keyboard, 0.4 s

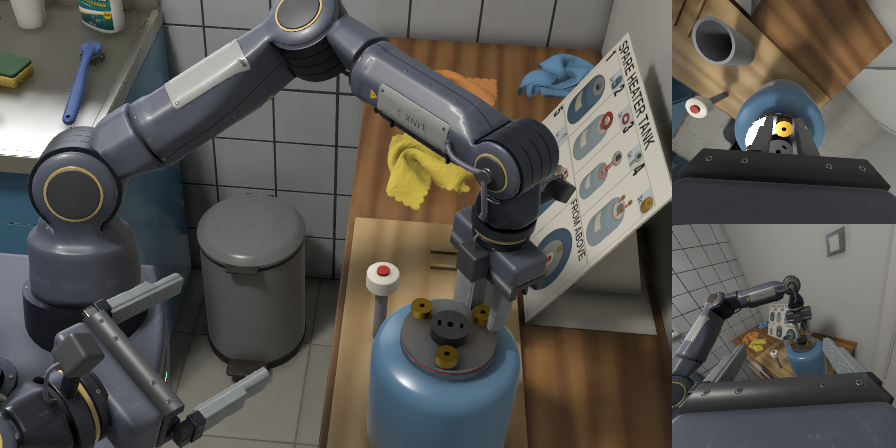R -97 600 538, 70 14 70, 67 21 -71, 110. L 192 790 753, 0 100 0, 51 1 -86, 30. Base. Camera 1773, 1 66 75, 100 -2 0

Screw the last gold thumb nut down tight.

L> a2 w2 q37 x5
